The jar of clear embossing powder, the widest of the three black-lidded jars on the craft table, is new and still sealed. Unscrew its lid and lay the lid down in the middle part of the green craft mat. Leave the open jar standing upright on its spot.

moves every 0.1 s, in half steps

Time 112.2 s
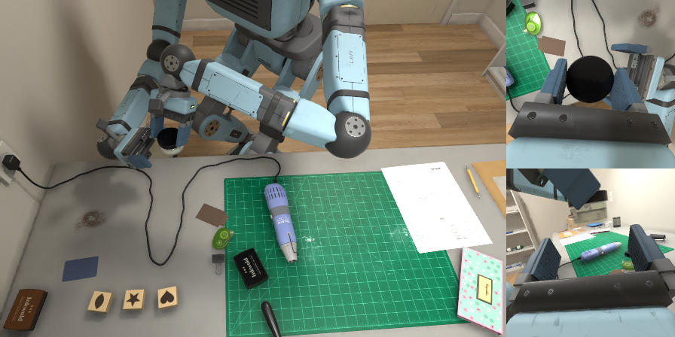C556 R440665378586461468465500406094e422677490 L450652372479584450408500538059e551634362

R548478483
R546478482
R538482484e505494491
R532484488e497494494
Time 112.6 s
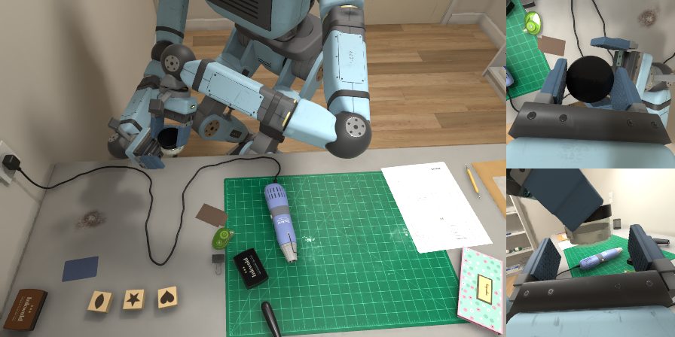C556 R450660374586461468465500406094e425676488 L450652372479584450408500538059e551635362

R524488490
R515494494
R505498498
hold
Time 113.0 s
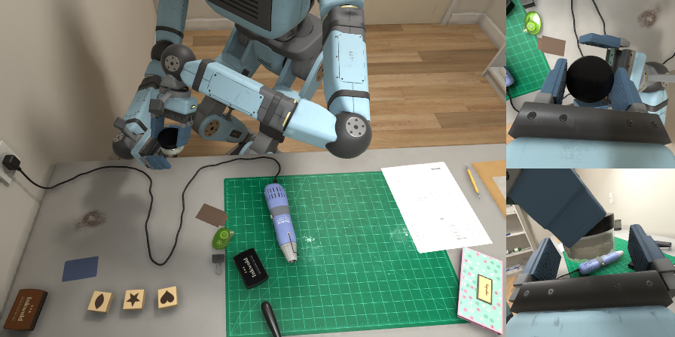C556 R453658373586461467465500406094e426676487 L450652372479584450408500538059e551635362

R500500500
R500500500500500500460
R500500500500500500460
R500500500500500500460
R500500500500500500460
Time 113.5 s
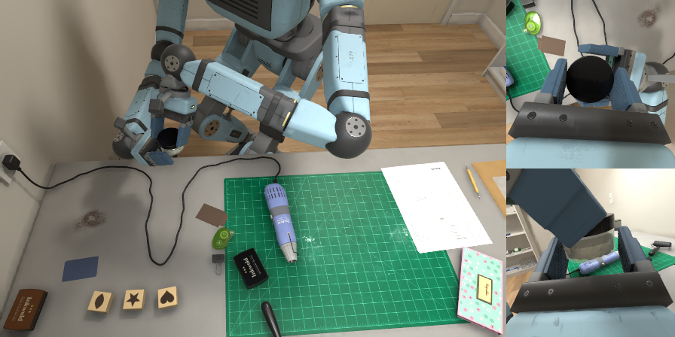C556 R453658373586461467465500406058e426676487 L450652372479584450408500538059e551635362

R500500500500500500460
R500500500500500500490
R500500500500500500490
R500500500500500500490
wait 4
L500500500500500500516
hold
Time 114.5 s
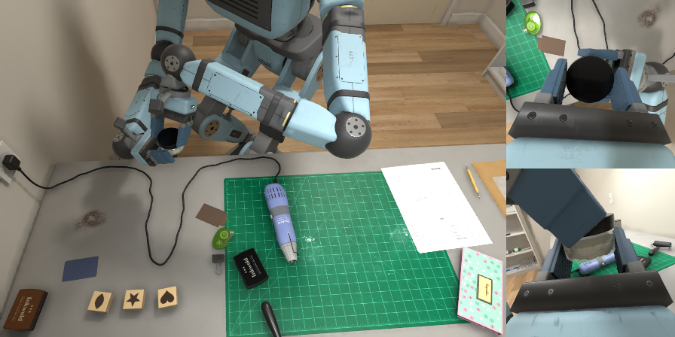C556 R453658373586461467465500406056e426676487 L450652372479584450408500538067e551635362

hold
hold
L500500500503502499500
L499500502512512495500
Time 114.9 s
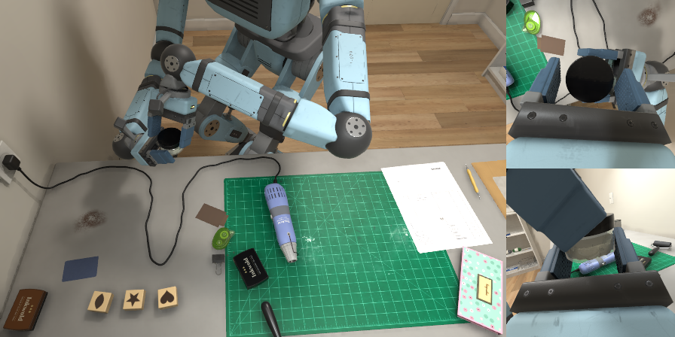C556 R453658373586461467465500406056e426676487 L450652372479585452408500540075e551635362

L499502502522520489500
L501502503526522487500
L501500503526524485500
L501500503526524482500
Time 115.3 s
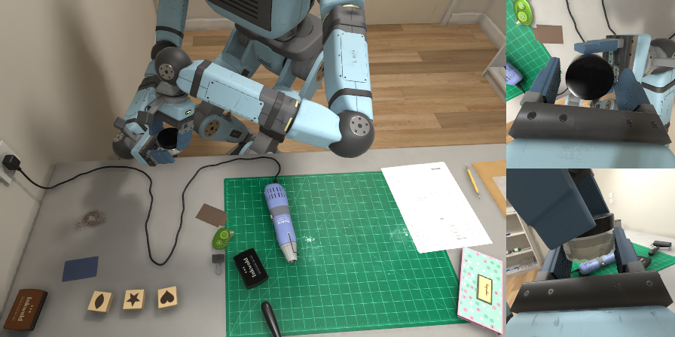C556 R453658373586461467465500407056e426676487 L450652373482595473417500556075e552633362

L501500503524522481500
L503502504524522481500
L503500504524524481500
L502500501522524480500e482480495
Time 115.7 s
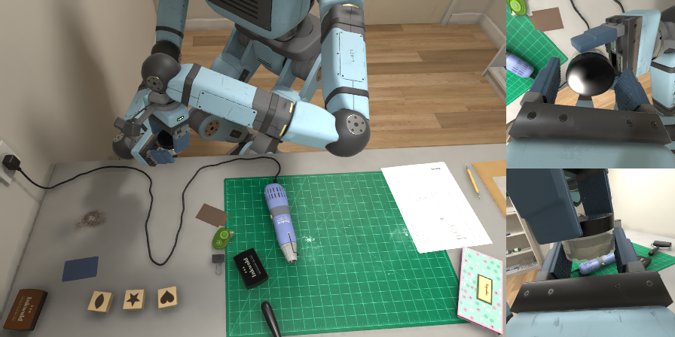C556 R453658373586461467465500407056e426676487 L450653374493600493428500570075e550632361

L502500501518528480500e482466490
L502500501509548487500
L500500500502572496500
L500500500500590500500
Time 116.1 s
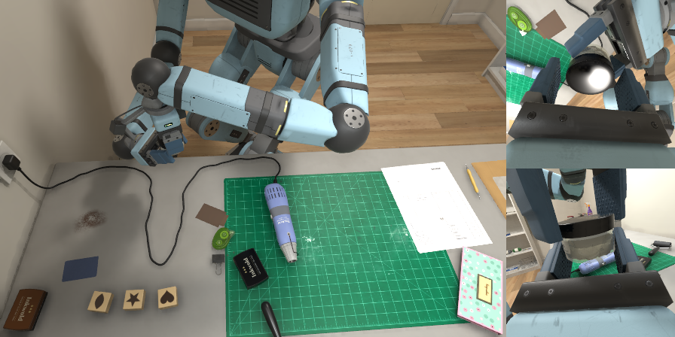C556 R453658373586461467465500406056e426676487 L450653374500600500464500593075e547627360

L502500501500600500500
L500498500500606500500
L500500500500606500500
L500500500500606500500
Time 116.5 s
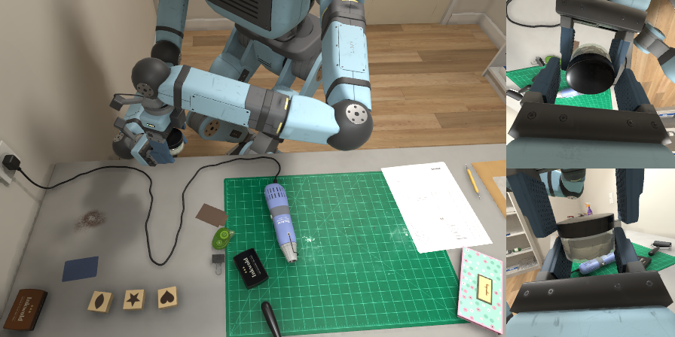C556 R453658373586461467465500406056e426676487 L450653374500600500542500591075e548624359

L500500500500606500500
L500500500500606500500
L500500500500606500500
L500500500500606500500
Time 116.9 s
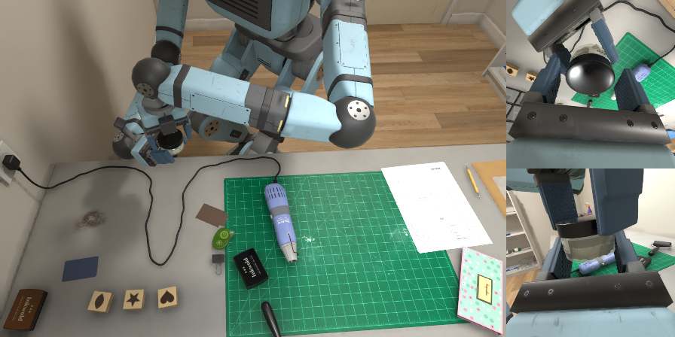C556 R453658373586461467465500406056e426676487 L450653374500600500595500532075e548621358

L500498500500606500500
L500500500500606500500
L500500500500608500500
L500500500500606500500
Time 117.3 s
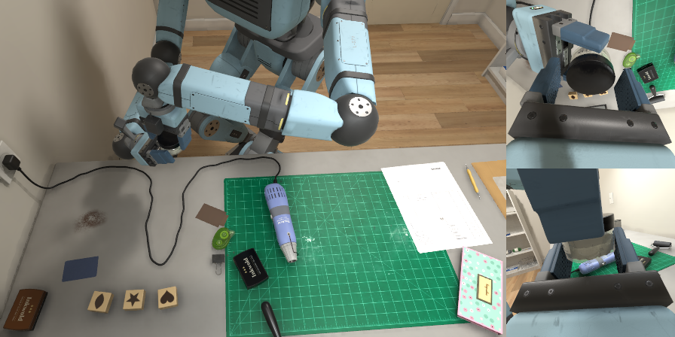C556 R453658373586461467465500406056e426676487 L450653374500600500588500453075e548618358

L500500500500606500500
L500500500500606500500
L500500500500602500500
L500500500500588500500
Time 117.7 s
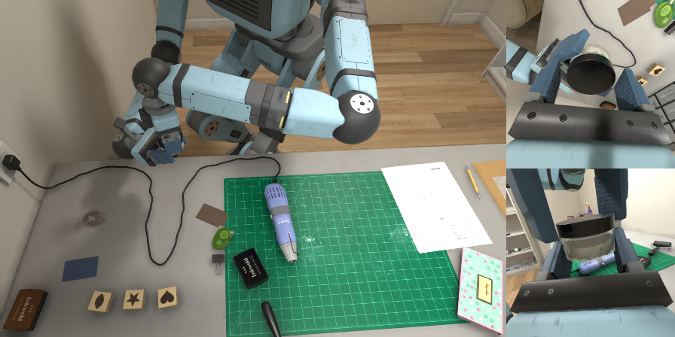C556 R453658373586461467465500406056e426676487 L450653374500600500530500404075e549616357

L500500500500566500500
L500500500500536500500
hold
hold
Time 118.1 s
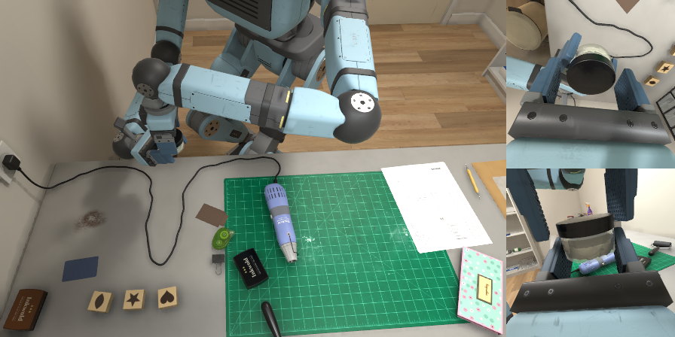C556 R453658373586461467465500406056e426676487 L450653374500600500507500400075e549616357

L500498500500498500460
L500500500500500500460
L500500500500500500460
L500500500500500500460
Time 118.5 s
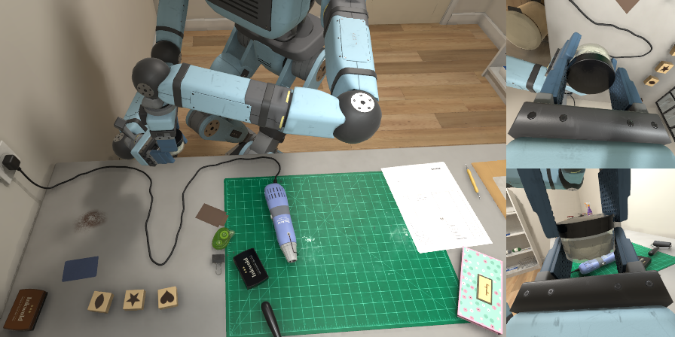C556 R453658373586461467465500407056e426676487 L450653374499600500507500400059e549616357

L500500500500500500490
Re486498501 L500500500500500500490
Re464492503 L500500500500500500490
Re450486504
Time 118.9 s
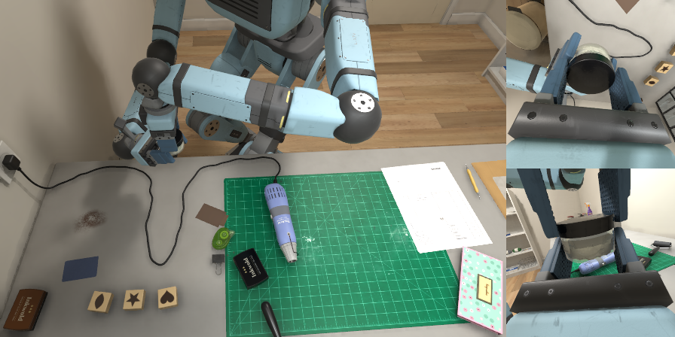C556 R453658373586461467464500407056e422675487 L450653374500600500507500400059e549616357

Re446482503
Re450480500
Re451476498
Re454474497
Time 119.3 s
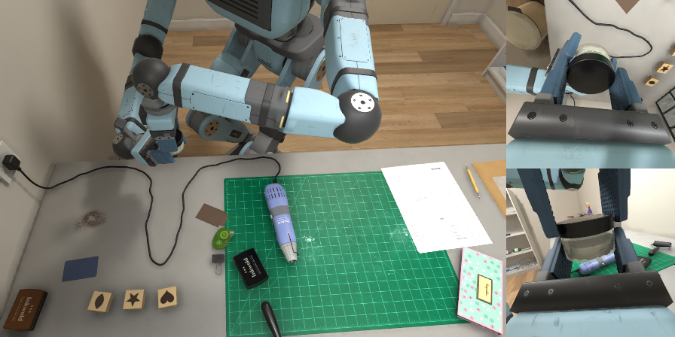C556 R453658373586461467464500407056e411671488 L450653374500600500507500400059e549616357

L499500502500490500500
R500500500500504500500e487496502 L500500500500474500500
R501500498500510500500e494508511 L500500500500452500500
R499500497500514500500 L500500500500432500500
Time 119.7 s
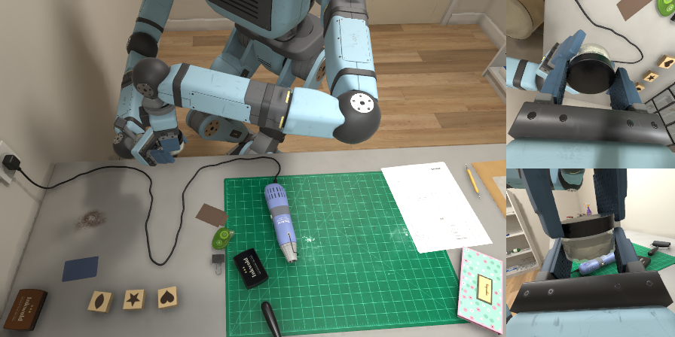C556 R453659373585461466463500407056e407668488 L450653374500600500530500405059e549616357

R499500497500516500500 L500500500500414500500
R499500497500516500500 L500500500500402500500
R498500499500516500500 L500500500500398500500
R498498499500516500500 L500500500500398500500
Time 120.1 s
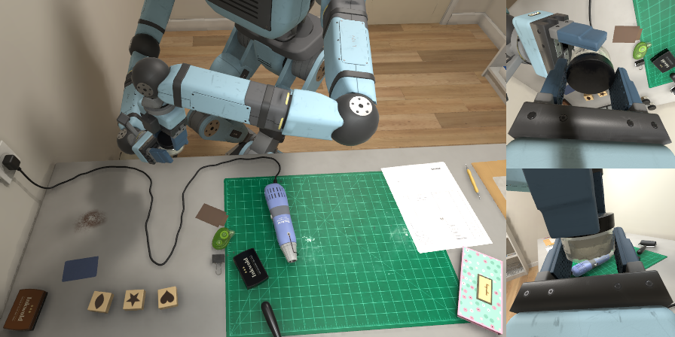C556 R453659372581461456452500412056e407672492 L450652374500600500587500450059e548618358

R498500499500514500500 L500500500500398500500e500502500
R499500497500514500500 L500500500500396500500
R499500497500516500500 L500500500500396500500
R498500499500516500500 L501500503500396500500
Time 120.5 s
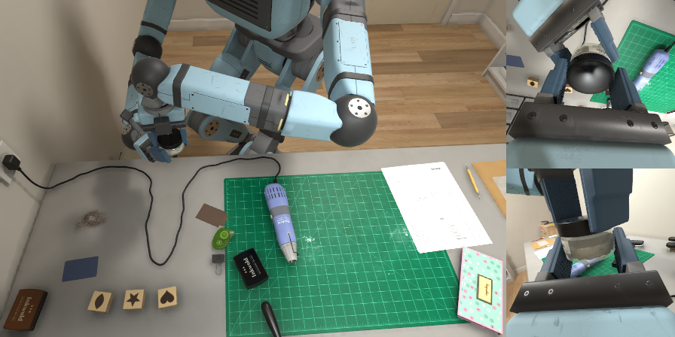C556 R453659372575461447442500418056e408676496 L450652374500600500597500526059e548619358

R498498499500514500500 L499500502500398500500
R498500499500514500500 L500500500500398500500
R499500497500516500500 L500500500500396500500
R499500497500516500500 L500500500500396500500
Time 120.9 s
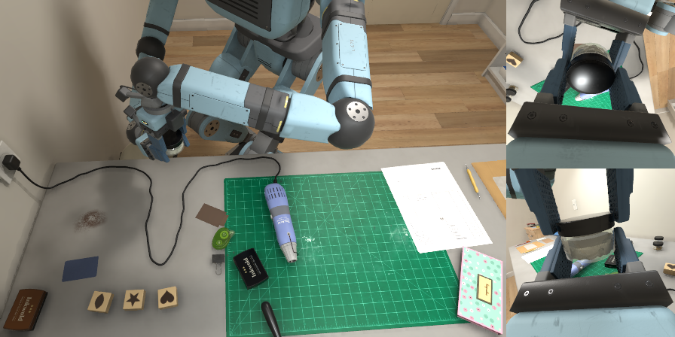C556 R453658371569461438433500426056e409679499 L450652374500600500550500587059e548622358

R498500499500514500500 L501500503500398500500
R498500499500514500500 L499500502499398502500
R498500499501514498500 L500500500499398502500
R499500497501516498500 L500500500500396500500
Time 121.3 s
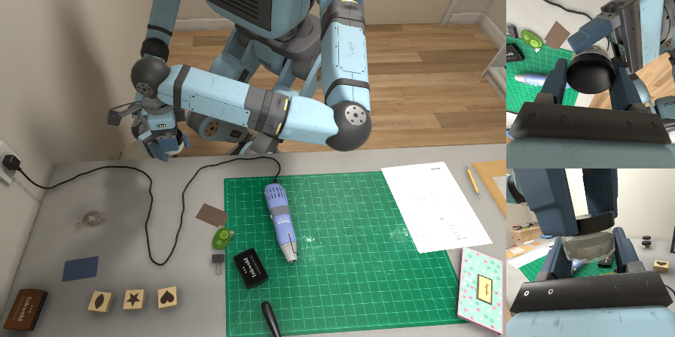C556 R453658371562461432426500433056e412682502 L450652374500600500474500597059e547624359

R497500496501516498500 L500500500499396502500
R498500499501514498500 L501500503499398502500e504490497
R498498499501514498500 L502498501499398502500
R498498499501516498500 L500498500500396500500e503496499
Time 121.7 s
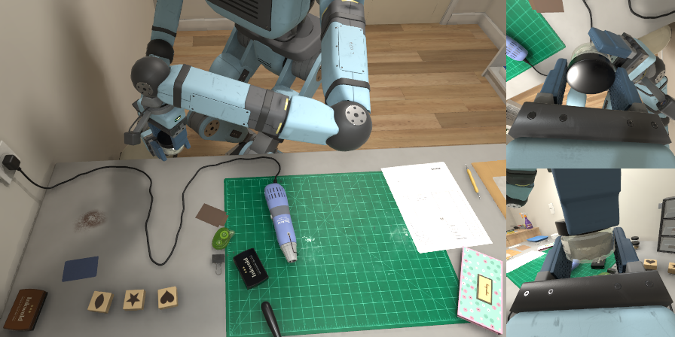C556 R452658371554461425419499442056e415685504 L450652374500600500414500550059e548624359

R496502498501516498500 L500502500500396500500
R499500497501514498500 L500500500498396499500
R499500497501514498500 L502500501498398499500e500502500
R498500499500516500500 L500500500499398502500e505486496
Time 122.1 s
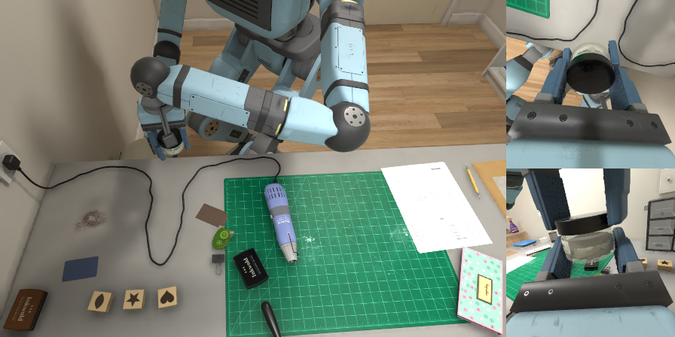C556 R452659371545461420413500451056e421688507 L450652374500600500403500474059e547625360

R498500499500516500500 L500500500499396502500
R498498499501514498500 L502498501500398500500
R498500499501514498500 L500500500500410500500
R496500498500512500500 L500500500500426500500
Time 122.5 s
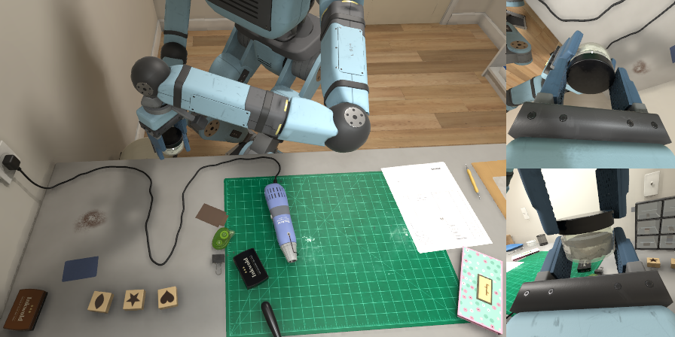C556 R452659371536461415408500461056e427691509 L450652374500600500444500417059e547626360

L500494500500454500500
R500500500501502498500 L500488500
L500490500
hold
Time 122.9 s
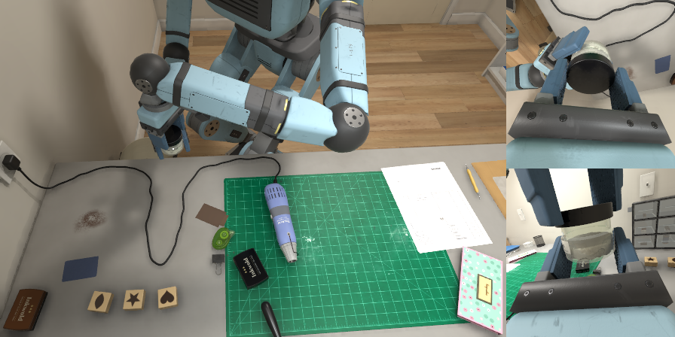C556 R451658371534461414407500463056e429691509 L450650374500600500455500410059e547626360

hold
L500500500
L500498500
L500482500
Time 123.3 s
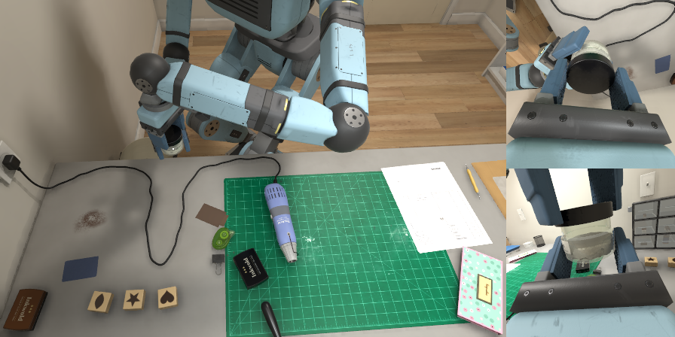C556 R451658371534461414407500463056e429691509 L450650374500600500455500411059e547626360

L503460499
L525460491500506500500e523474492
L554476480500514500500e558468490
L576502469500522500500e586466492
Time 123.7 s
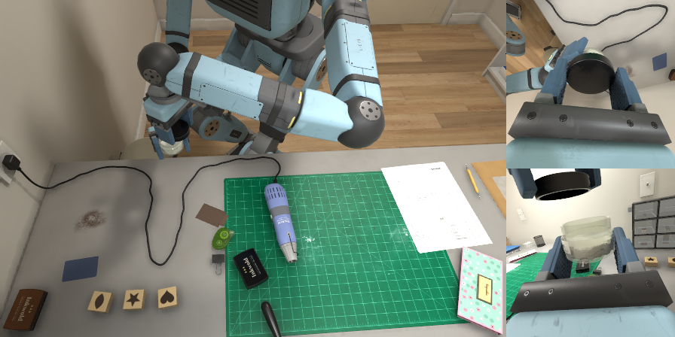C556 R451658371534461415407500463056e429691509 L458643371499600500449500414059e553621358

R501500498 L588526464500526500500e600476500
L591538463501528498500
L591540463501530498500
L590540465500534500500
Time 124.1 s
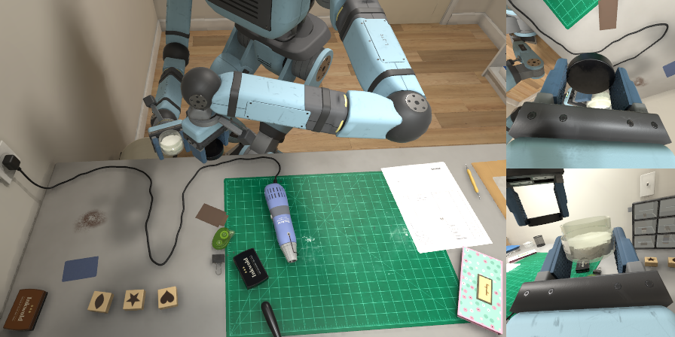C556 R451659370534461414407500463056e429691509 L478651363500600500431500428059e575618360

L592540466500534500500
L593540464500534500500
L591540463500536500500
L590540465500536500500
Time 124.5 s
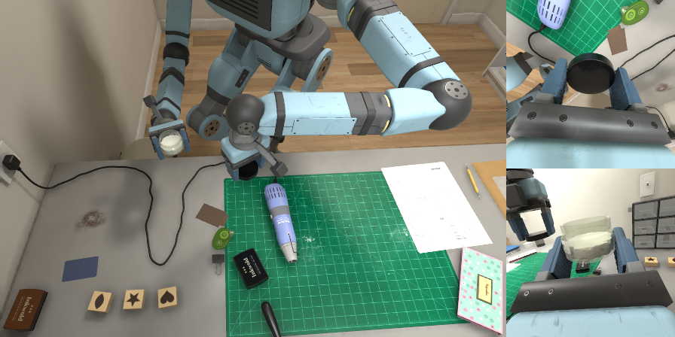C556 R451659370534461414407500463056e429691509 L498660355500600500414500449059e596616366

L590540465500536500500
L591538463498538499500
L591538463498538499500
L591540463500536500500
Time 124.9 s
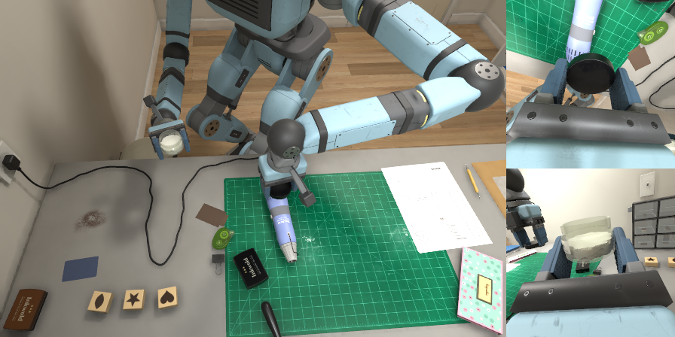C556 R451658371534461415407500463056e429691509 L519669347500600500403500475059e612611375

L591540463500536500500
L593540464500536500500
L592540466500534500500
L590540465500532500500
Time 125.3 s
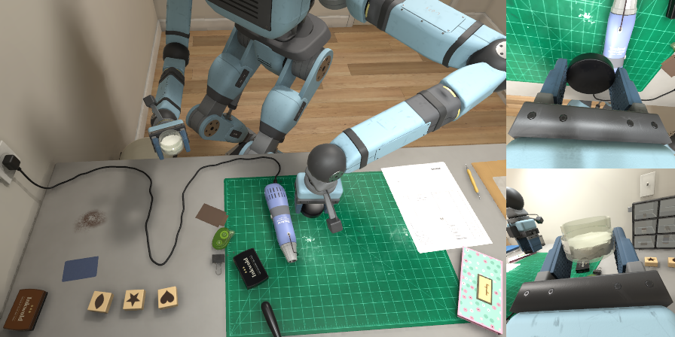C556 R451658371534461415407500463056e429691509 L539678340500600500400500502059e623605383

L588544464500532500500
L579558468498530499500
L567572473498526499500
L546580482500522500500
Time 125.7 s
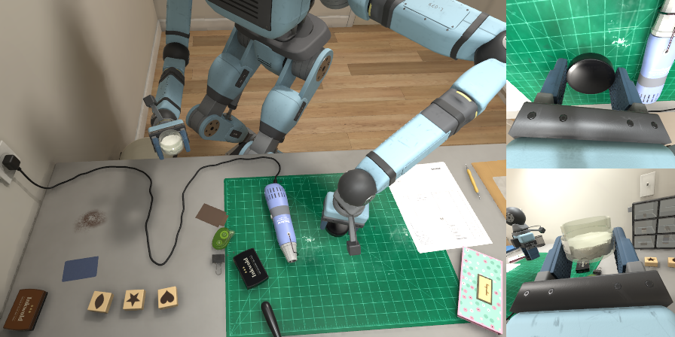C556 R451658371534461414407500463056e429691509 L555692333500600500403500523059e628602387

L526584489500516500500
L509576496498510499500
L503564499
L500548500
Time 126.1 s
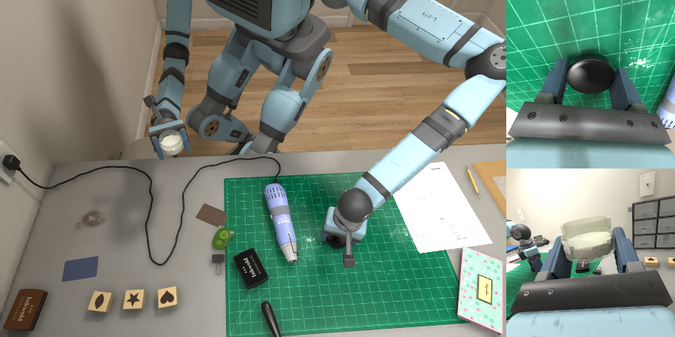C556 R452659370534461414407500463056e429691509 L558707332500600500404500529059e625607384

L499534502
L499518502
L500506500
hold
hold
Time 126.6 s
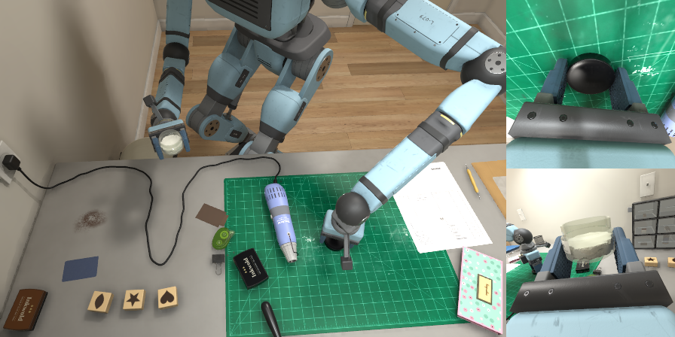C556 R451658371534461415407500463056e429691509 L557711333500600500404500529059e623609383

L500502500500500500518
R500500500
hold
hold
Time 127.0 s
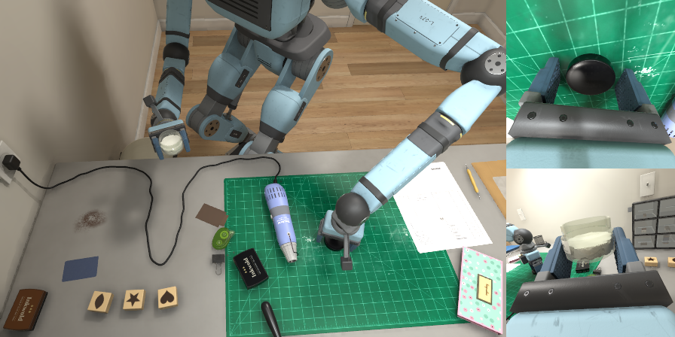C556 R451659371534461414407500463056e429691509 L557711333500600500404500529077e623609383

L500490500
L500468500
L497444501499502502500
L488422505496506503500
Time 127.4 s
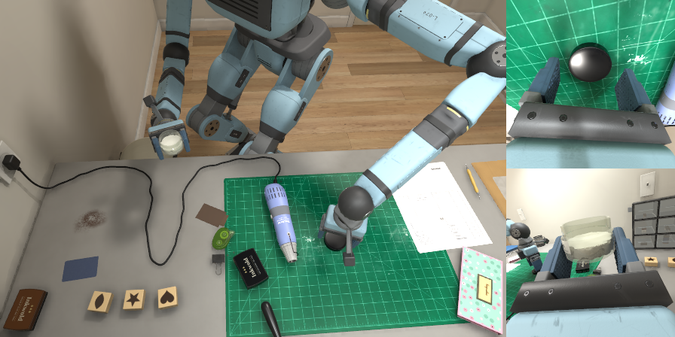C556 R451659371534461415407500463056e429691509 L557702333499600499405500531077e625606385

L474412511494510503500
L457414520492514502500
L439422528489518503500
L426434535488520505500
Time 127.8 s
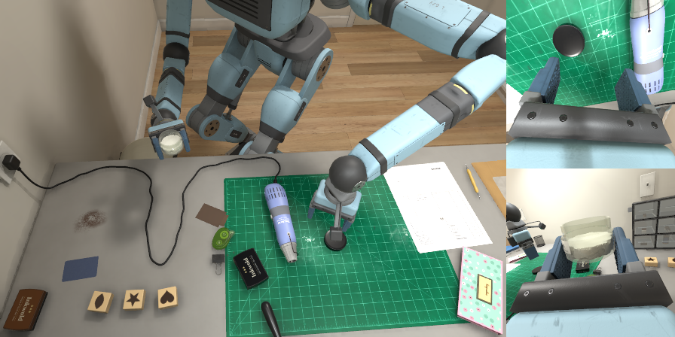C556 R451658371534461415407500463056e429691509 L546684338497600492409500542077e628601388

L419444540490522506500
L414446542489522508500
L414448542488522509500
L414448542488524509500
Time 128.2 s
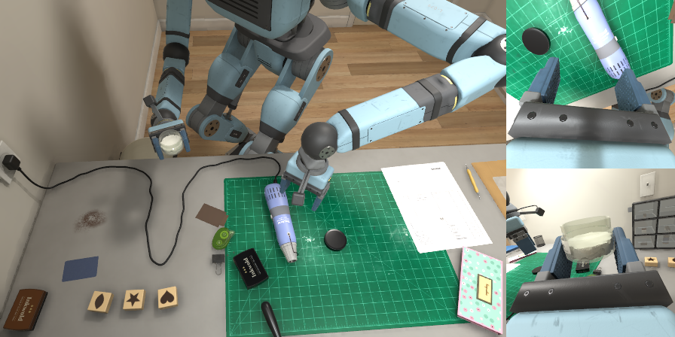C556 R451658371534461415407500463056e429691509 L527672347489598484418500557077e626603385

L414446542488524509500
L414448542488524509500e463518471
L414446542490524510500e460516469
L414446542489524512500e455518469
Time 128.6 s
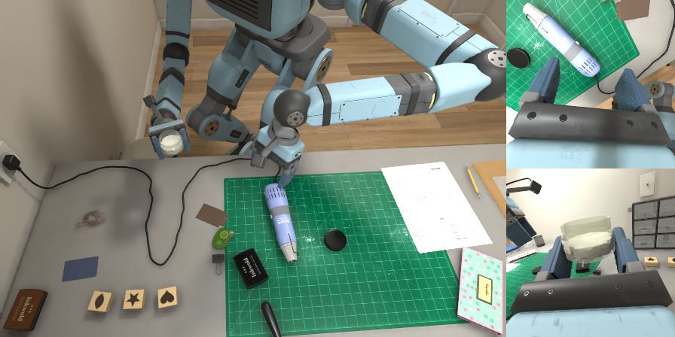C556 R451659371534461414407500463056e429691509 L508660356478595478429500571077e618607379

L414448544489524512500
L413448543491524513500
L414446542492524511500
L413446543493524512500
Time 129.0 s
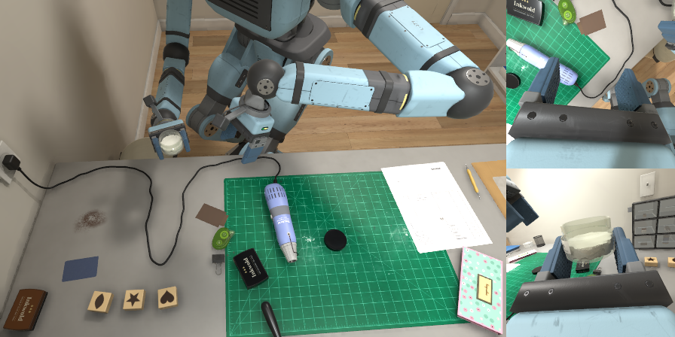C556 R451659371534461414407500463056e429691509 L489648365466591476443500582077e606612371

L413446543493522512500
L414446544493520512500e421508466
L411454543493520512500
L406476535494518511500
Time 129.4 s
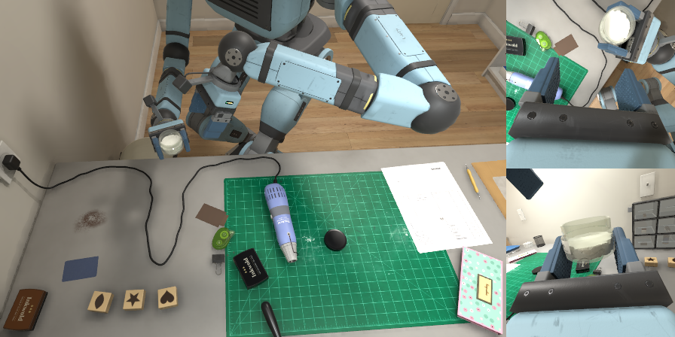C556 R451658371534461415407500463056e429691509 L469637374454586478457500590077e589615363

L405504524497516510500
L419540506499510506500
L438562493498506504500
L455562487
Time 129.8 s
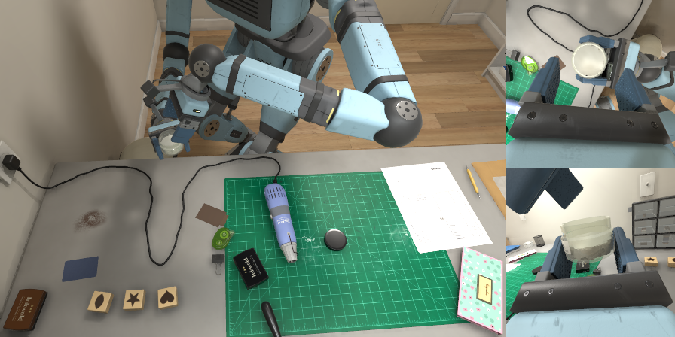C556 R451659371534461414407500463056e429691509 L452646375450584480464500593077e572623360

L468554487
L478542490
L486528492
L493514496
